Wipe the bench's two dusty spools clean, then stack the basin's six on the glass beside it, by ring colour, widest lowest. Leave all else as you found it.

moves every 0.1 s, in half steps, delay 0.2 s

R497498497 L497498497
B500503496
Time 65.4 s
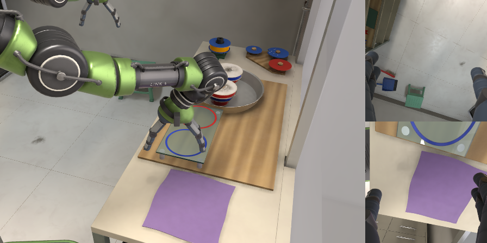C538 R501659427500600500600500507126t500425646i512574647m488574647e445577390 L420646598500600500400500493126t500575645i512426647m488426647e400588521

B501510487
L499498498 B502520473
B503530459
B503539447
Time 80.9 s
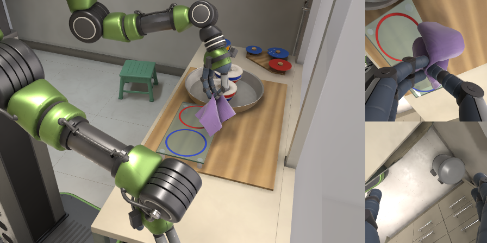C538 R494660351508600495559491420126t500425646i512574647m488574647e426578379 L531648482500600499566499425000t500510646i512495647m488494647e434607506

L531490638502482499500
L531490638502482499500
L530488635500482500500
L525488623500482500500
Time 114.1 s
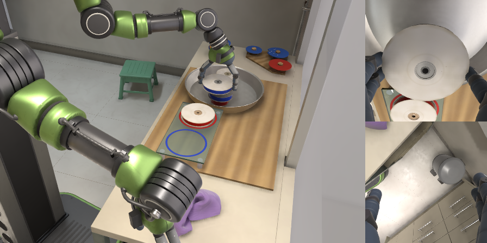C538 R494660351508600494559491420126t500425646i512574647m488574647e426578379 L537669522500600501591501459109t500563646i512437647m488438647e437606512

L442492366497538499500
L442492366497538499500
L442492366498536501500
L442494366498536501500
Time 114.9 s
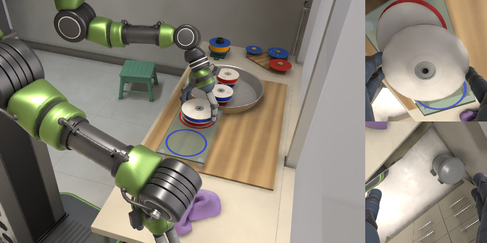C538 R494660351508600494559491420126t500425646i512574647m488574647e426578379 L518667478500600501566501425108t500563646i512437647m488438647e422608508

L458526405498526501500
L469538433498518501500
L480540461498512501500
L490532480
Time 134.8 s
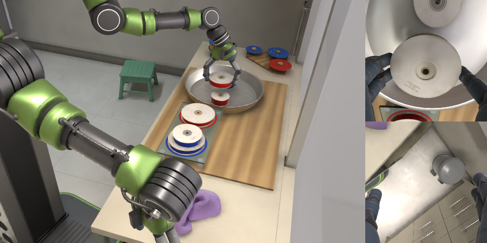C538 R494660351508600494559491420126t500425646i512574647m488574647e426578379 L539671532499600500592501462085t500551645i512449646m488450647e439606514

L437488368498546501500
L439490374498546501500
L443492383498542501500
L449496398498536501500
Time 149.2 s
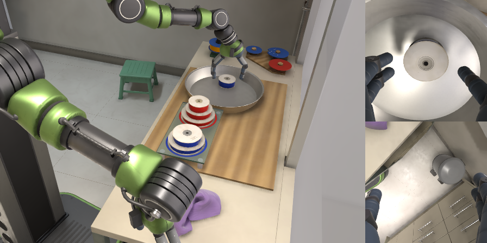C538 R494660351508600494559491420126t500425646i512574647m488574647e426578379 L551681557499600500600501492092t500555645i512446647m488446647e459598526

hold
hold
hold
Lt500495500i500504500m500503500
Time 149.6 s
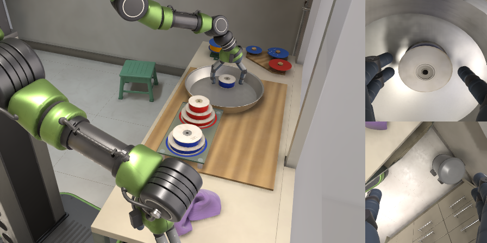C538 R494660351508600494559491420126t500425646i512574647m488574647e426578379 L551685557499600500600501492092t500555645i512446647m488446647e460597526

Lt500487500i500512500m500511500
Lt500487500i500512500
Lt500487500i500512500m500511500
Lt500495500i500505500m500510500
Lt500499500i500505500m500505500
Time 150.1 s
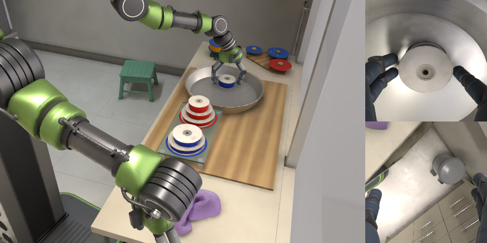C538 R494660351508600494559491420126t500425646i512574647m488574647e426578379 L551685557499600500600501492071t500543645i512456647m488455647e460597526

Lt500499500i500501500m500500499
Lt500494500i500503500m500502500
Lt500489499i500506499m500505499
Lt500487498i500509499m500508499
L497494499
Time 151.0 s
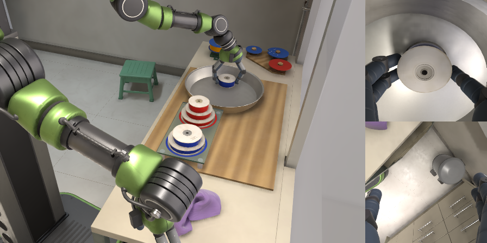C538 R494660351508600494559491420126t500425646i512574647m488574647e426578379 L551683557499600500600501492063t500539645i512458647m488460647e459597526

L478400455500512500500
L468398431500518500500
L459410407500526500500
L452426390500530500500
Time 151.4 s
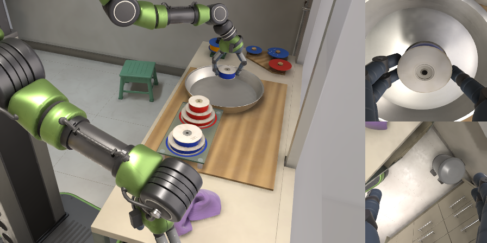C538 R494660351508600494559491420126t500425646i512574647m488574647e426578379 L549671553500600500599500488063t500539645i512458647m488460647e454600523

L447448377500534500500
L445464371499536503500
L443478368499538503500
L442486366498538501500
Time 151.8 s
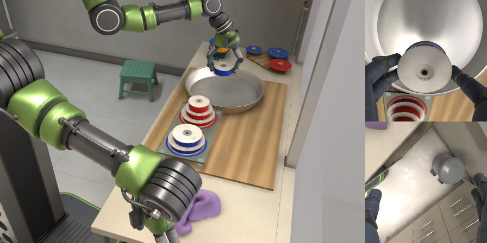C538 R494660351508600494559491420126t500425646i512574647m488574647e426578379 L542659535500600501596500471063t500539645i512458647m488460647e443605516

L442490366498538501500
L442492366498538501500
L442492366498538501500
L442492366498538501500
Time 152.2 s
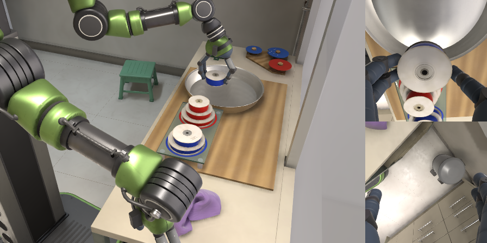C538 R494660351508600494559491420126t500425646i512574647m488574647e426578379 L533657513500600501588501452063t500539645i512458647m488460647e433607510

L442492366498538501500
L443492368498536501500
L443492368498536501500
L444492370498536501500
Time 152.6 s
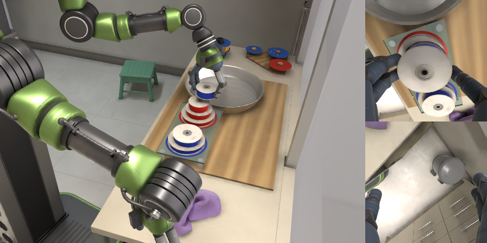C538 R494660351508600494559491420126t500425646i512574647m488574647e426578379 L523656488499600501573501432063t500539645i512458647m488460647e424608508

L445498373498536501500
L450506380497534499500
L457522397497528499500
L466536419497522499500
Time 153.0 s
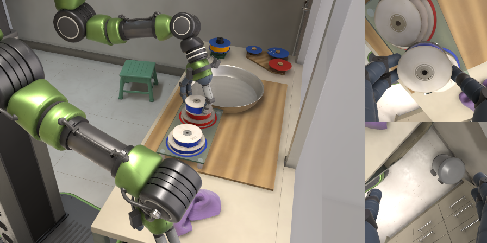C538 R494660351508600494559491420126t500425646i512574647m488574647e426578379 L514656467499600501558501419063t500539645i512458647m488460647e422608508

L476542449500514500500
L487538473500508500500
L494526490
L497512497498502501500
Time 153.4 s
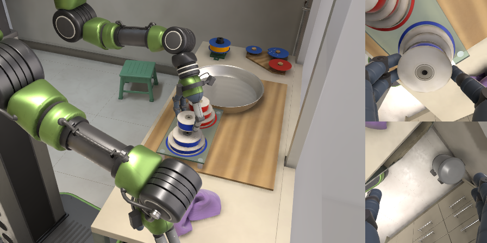C538 R494660351508600495559491420126t500425646i512574647m488574647e426578379 L510661457500600501550501413063t500539645i512458647m488460647e422608507

hold
hold
hold
hold
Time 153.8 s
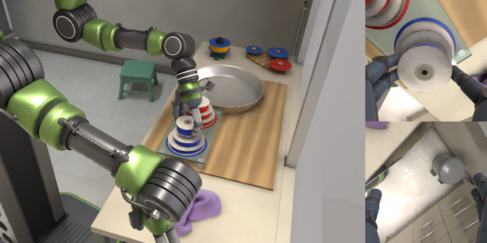C538 R494660351508600495559491420126t500425646i512574647m488574647e426578379 L509663456499600500549500413063t500539645i512458647m488460647e422608507

hold
hold
L499500503
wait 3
L498506501
L498516501
L497522499
L497522499
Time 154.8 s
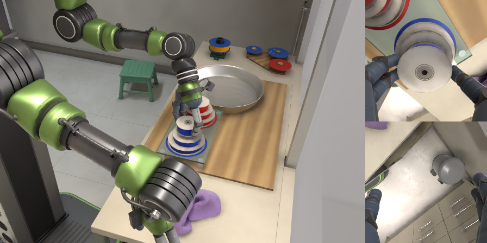C538 R494660351508600495559491420126t500425646i512574647m488574647e426578379 L509665456499600500549500413063t500539645i512458647m488460647e422608507

L497514499
hold
hold
hold
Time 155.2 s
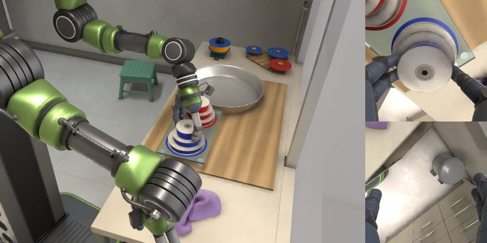C538 R494660351508600495559491420126t500425646i512574647m488574647e426578379 L509667456499600500549501413063t500539645i512459646m488460646e422608507

Lt500494500i500505500m500505500
L498500501t500499500i500500501m500500501
Lt500501500i500498500m500498500
Lt500503500i500498500m500497500
Lt500504500i500497500m500497500
L496496501t500509500i500493500m500493500
L496482501t500516500i500485500m500485500
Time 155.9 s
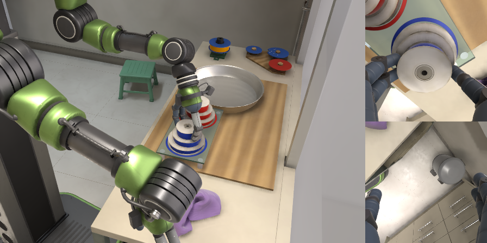C538 R494660351508600495559491420126t500425646i512574647m488574647e426578379 L509668456499600500549501413068t500541645i512456647m488457647e422608507

L496464501t500516500m500486499
L498438501m500490499
L493418503
L472410505m500498500
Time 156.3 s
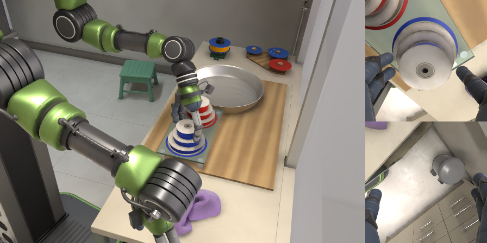C538 R494660351508600495559491420126t500425646i512574647m488574647e426578379 L509664456499600500549500413097t500557645i512443647m488444647e422608507

L447414506
L423434507
L413452509
L424470509
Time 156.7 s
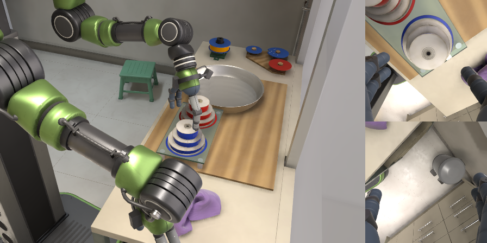C538 R494660351508600495559491420126t500425646i512574647m488574647e426578379 L504651457500600500549500413102t500560645i512441647m488441646e417608510

L442482506
L467490503
hold
hold
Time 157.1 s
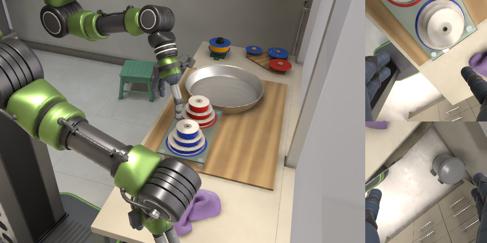C538 R493660351508600495559491420126t500425646i512574647m488574647e426578379 L493645458500600500549500413102t500560645i512441647m488441646e410607514

hold
hold
hold
hold
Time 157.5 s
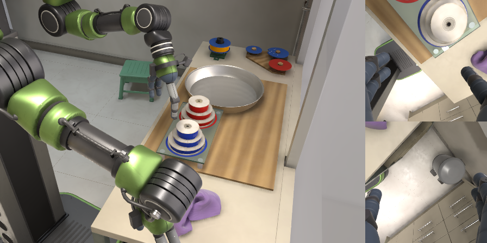C538 R494660351508600495559491420126t500425646i512574647m488574647e426578379 L492645458499600500549500413102t500560645i512441647m488441646e409607514

hold
hold
hold
hold
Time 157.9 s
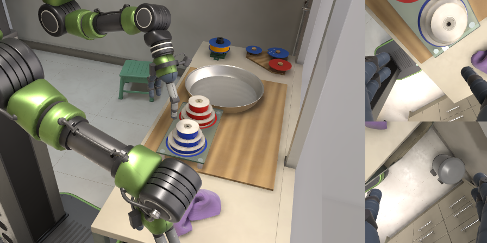C538 R494660351508600495559491420126t500425646i512574647m488574647e426578379 L492645458499600500549500413102t500560645i512441647m488441646e409607514

hold
hold
hold
hold
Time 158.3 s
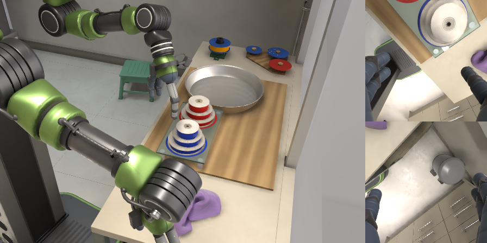C538 R494660351508600495559491420126t500425646i512574647m488574647e426578379 L492645458499600500549500413102t500560645i512441647m488441646e409607514

hold
hold
hold
hold
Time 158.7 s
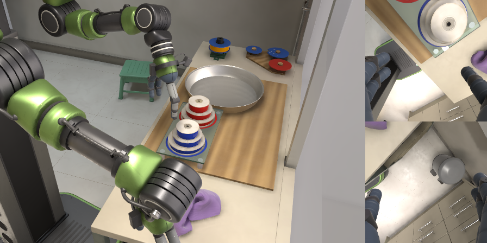C538 R494660351508600495559491420126t500425646i512574647m488574647e426578379 L492645458499600500549500413102t500560645i512441647m488441646e409607514

done
